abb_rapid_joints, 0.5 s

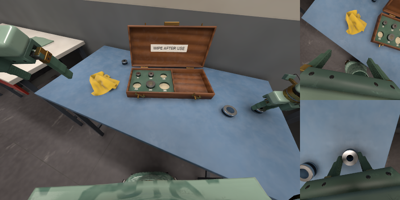R joints 100 94 -101 100 109 -80 33, 419 -558 27, 20 -1 -98, -7 -100 0, 47. L joints 124 68 -78 131 144 -124 107, 408 280 262, 34 0 -94, 0 -100 0, 110. Torso joints 265. Base. Camera 171 -3 442, 60 -2 -80, -4 -100 0
T_ROB_R: MoveAbsJ [100.3,93.9,-100.9,99.7,108.7,-80.0,33.3], vmax, fine, tool0;
T_ROB_R: g_MoveTo 47.3;
T_ROB_L: MoveAbsJ [123.5,68.5,-78.2,131.0,144.1,-124.4,107.1], vmax, fine, tool0;
T_ROB_L: g_MoveTo 110.0;
Set_torso [265.3];
Set_base [0.0,0.0,0.0];

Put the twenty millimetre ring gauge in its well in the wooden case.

T_ROB_R: MoveAbsJ [103.6,94.9,-91.6,103.3,116.6,-96.2,41.7], vmax, fine, tool0;
T_ROB_R: g_MoveTo 37.1;
T_ROB_L: MoveAbsJ [123.5,68.5,-78.2,131.0,144.1,-124.4,107.0], vmax, fine, tool0;
